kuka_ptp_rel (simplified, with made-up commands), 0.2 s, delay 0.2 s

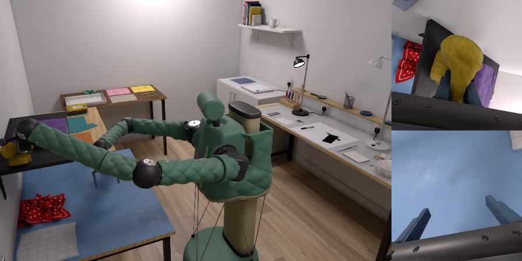R joints 82 53 -77 118 102 -71 -27, 680 -122 96, -1 50 -87, 100 0 -1, 110. L joints 108 19 -84 55 118 -64 45, 1048 -15 439, 34 -67 -66, 1 -70 71, 22. Torso joints 468. Base. Camera 838 1439 1065, -38 -84 -40, -91 41 0

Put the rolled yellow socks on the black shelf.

L: PTP_REL {A1 -0.17, A2 -0.73, A3 -0.36, A4 -0.03, A5 -0.14, A6 0.73, A7 0.45}
L: GRIP(21.1)
